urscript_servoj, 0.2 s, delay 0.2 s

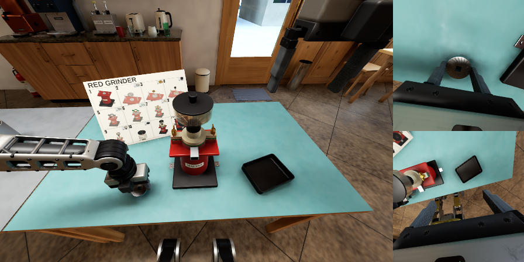R joints 112 49 -74 109 117 -115 68, 355 -204 389, 0 0 -100, 0 -100 0, 110. L joints 80 57 -114 127 65 -69 85, 305 208 25, 0 0 -100, 15 -99 0, 57. Torso joints 371. Base. Head 0 46. Camera 121 0 505, 70 0 -72, 0 -100 0
servoj([1.9605, 0.8631, -1.2923, 1.9033, 2.0350, -2.0063, 1.1785]) # right
rq_move(0) # right
servoj([1.4031, 0.9916, -1.9893, 2.2215, 1.1346, -1.1971, 1.4841]) # left
rq_move(123) # left
set_torso([0.371])
set_base([0.000, 0.000, 0.0000])
set_head([-0.0006, 0.7979])

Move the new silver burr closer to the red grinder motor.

servoj([1.9583, 0.8628, -1.2938, 1.9038, 2.0329, -2.0045, 1.1779]) # right
servoj([1.3929, 0.9715, -2.0278, 2.1928, 1.1047, -1.1568, 1.4951]) # left
rq_move(146) # left
set_base([0.000, 0.000, -0.0001])
